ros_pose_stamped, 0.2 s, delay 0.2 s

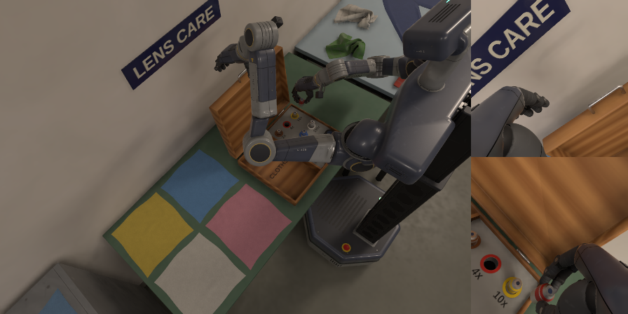R 437 -33 126, 0 0 -100, 96 26 0, 17, tips 15 31 124, 24 63 125, 6 61 124, -10 43 56, -22 41 51. L 519 244 486, 0 0 -100, -100 0 0, 96, tips 15 12 123, 21 -106 124, 4 -106 125, -13 -107 122, -28 -104 102. Base. Camera -4 732 1224, 39 -29 -87, -74 -66 -11
right_pose: {position: {x: 0.4371, y: -0.0329, z: 0.1264}, orientation: {x: -0.607, y: -0.794, z: 0.002, w: 0.000}}
right_gripper: {position: 0.0166}
right_thumb: {thumb_x: 0.0146, thumb_y: 0.0308, thumb_z: 0.1238}
right_index: {index_x: 0.0237, index_y: 0.0634, index_z: 0.1254}
right_middle: {middle_x: 0.0057, middle_y: 0.0613, middle_z: 0.1243}
right_ring: {ring_x: -0.0101, ring_y: 0.0426, ring_z: 0.0557}
right_little: {little_x: -0.0217, little_y: 0.0414, little_z: 0.0512}
left_pose: {position: {x: 0.5188, y: 0.2440, z: 0.4859}, orientation: {x: 0.707, y: -0.707, z: -0.001, w: 0.001}}
left_gripper: {position: 0.0960}
left_thumb: {thumb_x: 0.0151, thumb_y: 0.0120, thumb_z: 0.1231}
left_index: {index_x: 0.0211, index_y: -0.1057, index_z: 0.1242}
left_middle: {middle_x: 0.0040, middle_y: -0.1062, middle_z: 0.1253}
left_ring: {ring_x: -0.0125, ring_y: -0.1069, ring_z: 0.1215}
left_little: {little_x: -0.0281, little_y: -0.1044, little_z: 0.1022}
base: {forward: 0.0000, left: 0.0000, turn_left: 0.000}

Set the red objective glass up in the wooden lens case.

right_pose: {position: {x: 0.4424, y: 0.0374, z: 0.1241}, orientation: {x: -0.607, y: -0.795, z: -0.001, w: 0.000}}
right_gripper: {position: 0.0017}
right_thumb: {thumb_x: 0.0159, thumb_y: 0.0417, thumb_z: 0.1209}
right_index: {index_x: 0.0227, index_y: 0.0578, index_z: 0.1244}
right_middle: {middle_x: 0.0055, middle_y: 0.0584, middle_z: 0.1236}
right_ring: {ring_x: -0.0106, ring_y: 0.0421, ring_z: 0.0559}
right_little: {little_x: -0.0214, little_y: 0.0408, little_z: 0.0521}
left_pose: {position: {x: 0.5189, y: 0.2443, z: 0.4859}, orientation: {x: 0.707, y: -0.707, z: 0.000, w: 0.001}}
